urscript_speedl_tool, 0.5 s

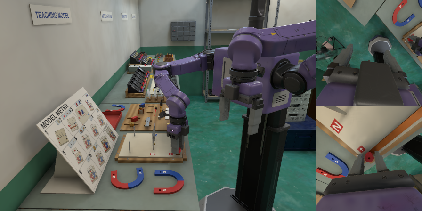R 71 520 860, 0 100 0, 57 -1 82, 34. L 218 281 598, 0 100 0, -49 0 87, 94. Base. Camera 558, -1 35 94, 100 2 0

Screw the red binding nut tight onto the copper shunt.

speedl(in_tool([0.000, 0.000, 0.000, 0.01, 0.01, -2.02]), a=5) # right
rq_move(163) # right
speedl(in_tool([0.000, 0.000, 0.000, 0.00, 0.00, 0.00]), a=5) # left
rq_move(0) # left
set_base([0.000, 0.000, 0.000])
